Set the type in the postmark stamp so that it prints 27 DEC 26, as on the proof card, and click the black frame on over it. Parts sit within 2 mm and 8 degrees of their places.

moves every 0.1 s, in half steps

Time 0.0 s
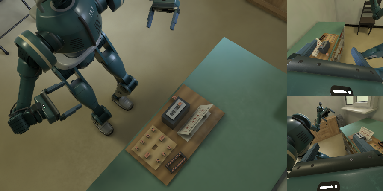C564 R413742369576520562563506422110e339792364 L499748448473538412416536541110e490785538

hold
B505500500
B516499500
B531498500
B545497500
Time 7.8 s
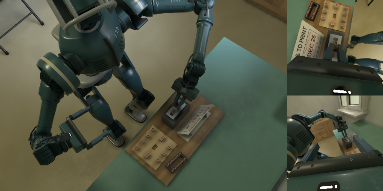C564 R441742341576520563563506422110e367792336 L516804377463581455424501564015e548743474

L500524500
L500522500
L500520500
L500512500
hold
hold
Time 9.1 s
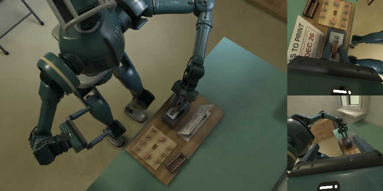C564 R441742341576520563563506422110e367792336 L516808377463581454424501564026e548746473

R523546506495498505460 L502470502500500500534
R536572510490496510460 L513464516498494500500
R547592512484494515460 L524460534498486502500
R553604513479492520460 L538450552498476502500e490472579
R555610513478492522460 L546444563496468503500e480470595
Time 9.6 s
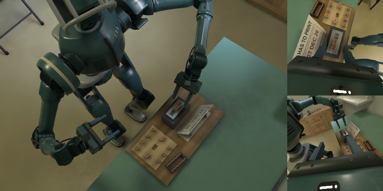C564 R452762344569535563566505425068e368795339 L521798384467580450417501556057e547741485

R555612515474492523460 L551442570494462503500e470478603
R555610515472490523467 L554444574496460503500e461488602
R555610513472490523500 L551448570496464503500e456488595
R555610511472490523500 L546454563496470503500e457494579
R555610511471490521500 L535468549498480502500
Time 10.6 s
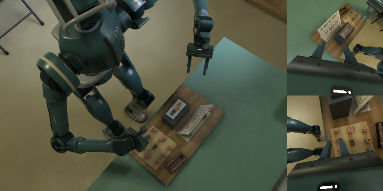C564 R481819350538580547577501436026e389799337 L539780407488576436402501519060e533737516

R513526502
hold
hold
hold
R496510501502504500500
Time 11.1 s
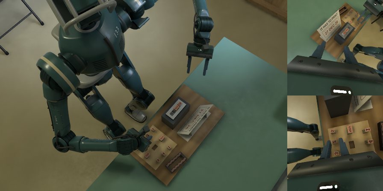C564 R482823350538581545577500436026e390800338 L539780407488576436402501519060e534737516

R494520503
R496522503
R500520502500502500500
R500512500
R500504500
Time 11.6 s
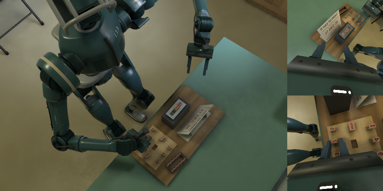C564 R482827351539580545575500434026e388801339 L539780407488576436402501519060e534737516

hold
R500500500500500500474
hold
hold
hold
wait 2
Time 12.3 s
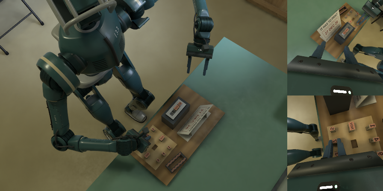C564 R482827351539580545575500434014e388801339 L539780407488576436402501519060e534737516

R500484500
R502466502
R514448512
R531436523
R549432536e571498498
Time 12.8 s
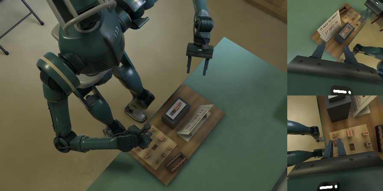C564 R484819353539580545575500434014e393799337 L539780407488576436402501519060e534737516

R563434548
R573440554
R575446556
R575454554
R568464551e580484524
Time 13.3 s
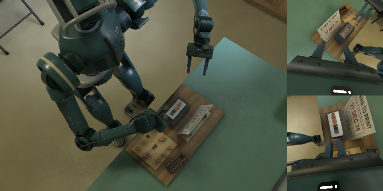C564 R504801367538581545576501435014e419796338 L539780407488576436402501519060e534737516

R554476541
R538488530
R521502515
R507510505
R500510500
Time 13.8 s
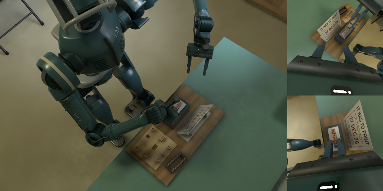C564 R514799374539580545576500435014e428794342 L539780407488576436402501519060e534737516

hold
hold
hold
R496512501500500498500
R494524501497502496500
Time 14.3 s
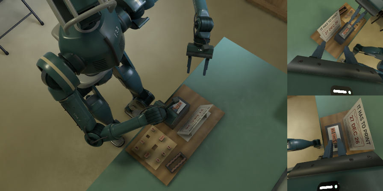C564 R513801374540580545575499434014e427795342 L539780407488576436402501519060e534737516

R494528501
R498526500
R500524500
R500522500
R500512500
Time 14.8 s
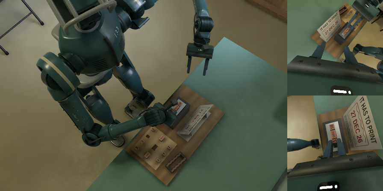C564 R513807374540580544575498434014e423797343 L539780407488576436402501519060e534737516

hold
hold
R500502500500500500511
hold
hold
R500500500
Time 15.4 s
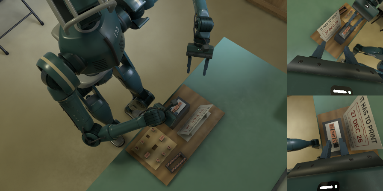C564 R513808374541580544575498434025e423798343 L539780407488576436402501519060e534737516

hold
hold
R500490500
R495482497
R476488478e484502491
R454504457e456508483
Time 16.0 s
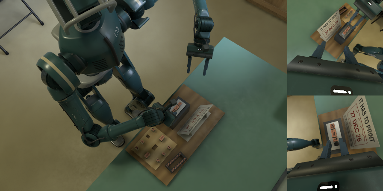C564 R510805372541580544575498434025e422797342 L539780408488576436402501519060e534737516

R435518443e433510475
R425526432500498502500e418506474
R420532429e413502477
R420534429502498502500e409498480
R420534429e412494483
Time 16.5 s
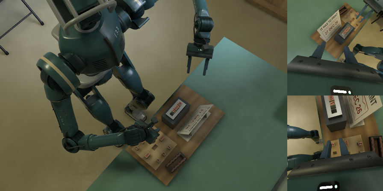C564 R490813354540580545576499434025e399799336 L539780407488576436402501519060e534737516

R420534429e414490487
R425534432500500502500e421486490
R432532439e434484493
R449528454
R466522469
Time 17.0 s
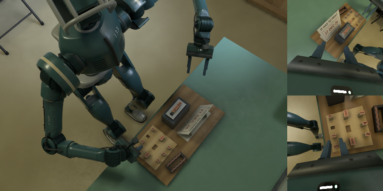C564 R471821338539580545576500435025e379795334 L539780407488576436402501519060e533737516

R483512485
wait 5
R500500502
hold
hold
hold
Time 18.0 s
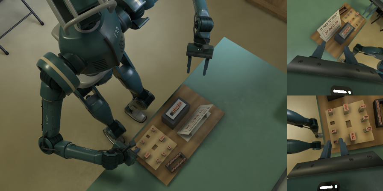C564 R469823336539580545576500435025e377795334 L539780407488576436402501519060e534737516

R500510500498498500500
R500520500
R502522500
R500518500
R500512500
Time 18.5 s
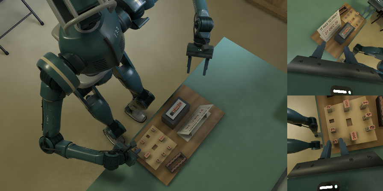C564 R469827336539581545576500435025e377795335 L539780407488576436402501519060e534737516

R500504500
hold
R500498500500500500474
hold
hold
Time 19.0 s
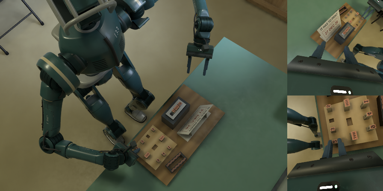C564 R469827336539581545576500435015e377796335 L539780407488576436402501519060e534737516

hold
hold
hold
R500484500
R502466502
R519450515
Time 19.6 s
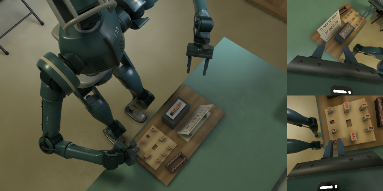C564 R469824336539581545576500435014e377795334 L539780407488576436402501519060e534737516

R538440532
R555438549e564508497
R570442561502500500500e582512502
R577448568e590508504
R577454568e591504508
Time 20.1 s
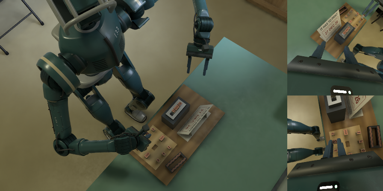C564 R485808350538581545576500435014e396796333 L539780407488576436402501519060e534737516

R577460568e592500514
R577464570
R575468566
R567474559
R551484546502502498500
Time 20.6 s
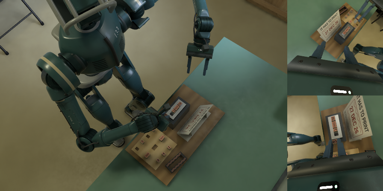C564 R504799366538581545576500436014e421794337 L539780407488576436402501519060e534737516

R536494530
R517506515
R505512505
hold
R500502498
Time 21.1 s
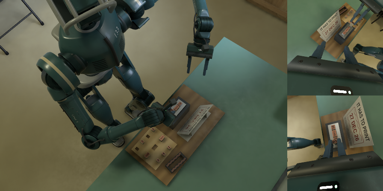C564 R510799372539580546576500435014e424794339 L539780407488576436402501519060e534737516

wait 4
R500500498
hold
hold
hold
R498512500498498500500e499508508
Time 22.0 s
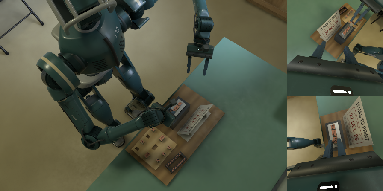C564 R510799371539580545576500435014e424794339 L539780407488576436402501519060e534737516

R498524500496498501500
R500528502
R500526500
R500524500
R500522500
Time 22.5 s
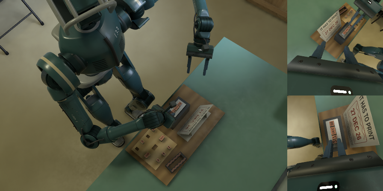C564 R510807372538581545576499435014e422796341 L539780407488576436402501519060e534737516

R500512500
R500504500
hold
hold
R500502500500500500511
hold
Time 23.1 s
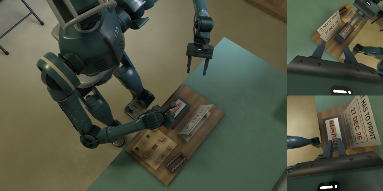C564 R510807372539581545576499435021e422797341 L539780407488576436402501519060e534737516

hold
R500500500
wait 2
R500484500500500500534
R501474494
R505486460500502500500
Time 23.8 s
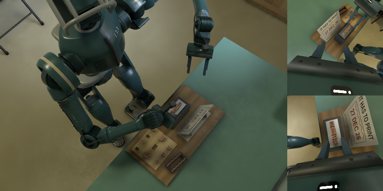C564 R510805371539581545576499435041e423796340 L539780407488576436402501519060e534737516

R509510423502506500500
R512528398506508497500
R513542388507510495500e479496485
R512550386505510495500e486496490
R513554388505510495500
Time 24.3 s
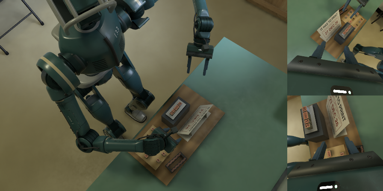C564 R513813344544577545571500430059e419793335 L539780407488576436402501519060e534737516

R512554394505510495500
R509552403503510495500
R509542425501508496500
R505532450
R504518477
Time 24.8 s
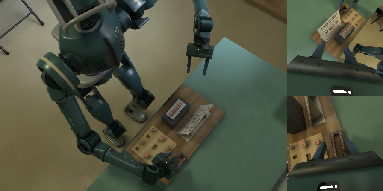C564 R516825321550574545566500425059e421789332 L539780407488576436402501519060e534737516

R501506494
hold
hold
R504508501
R507516503502500500500
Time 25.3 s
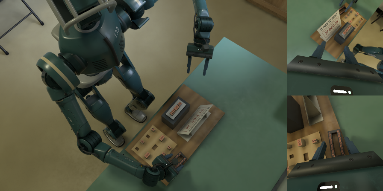C564 R516826321550574545566500425059e422789332 L539780407488576436402501519060e534737516

R505518503
R500516502
R500512500
hold
hold
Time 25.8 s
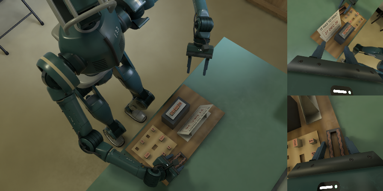C564 R517830321551573545566501425059e423789333 L539780407488576436402501519060e534737516

R500498500500500498460
R500498500500500500460
R500500500500500500460
R500500500500500500460
R500500500500500500490
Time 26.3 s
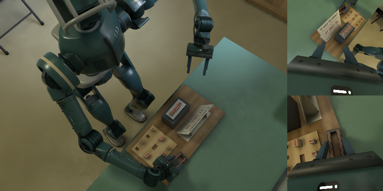C564 R517830321551573545566500425045e423789333 L539780407488576436402501519060e534737516

R500500500500500500490
R500500500500500500490
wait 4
R500480500
R499454504
R494428523500498500500e487502494
R488412547500494500500
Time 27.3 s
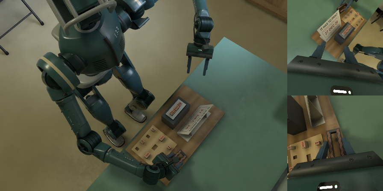C564 R516820323551573545567500425044e421789332 L539780407488576436402501519060e534737516

R487408565500492500500
R492414579502492500500
R497434596502492500500
R499454610502492500500e510516523
R500474616500492500500e516522532
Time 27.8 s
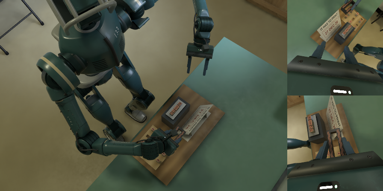C564 R514800347547573549572500430044e420791333 L539780407488576436402501519060e534737516

R503486617500492500500
R506496615502492500500
R511498608502494500500
R511504583500496500500
R508510555
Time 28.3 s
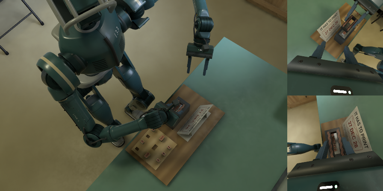C564 R516799376544574551576500435044e426795342 L539780408488576436402501519060e534737516

R503514528
R501514508
hold
R500504498
hold
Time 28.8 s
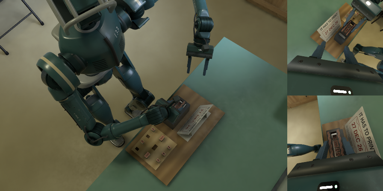C564 R517802379544574551576500435044e426796344 L539780407488576436402501519060e534737516

hold
R500510500500498500500
R500522500e495508509
R498526500500498502500
R500522500
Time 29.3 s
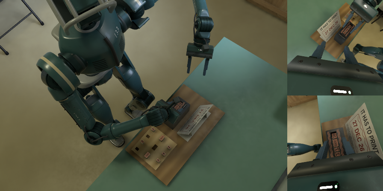C564 R517805379543574552577500436044e425798345 L539780407488576436402501519060e534737516

R502518502
R500516502
R501522504
R503528506
hold
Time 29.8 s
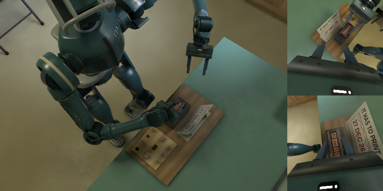C564 R517807379544573552577500436045e425798345 L539780407488576436402501519060e534737516

hold
R501518504
R500510502
R500500500
R500494500
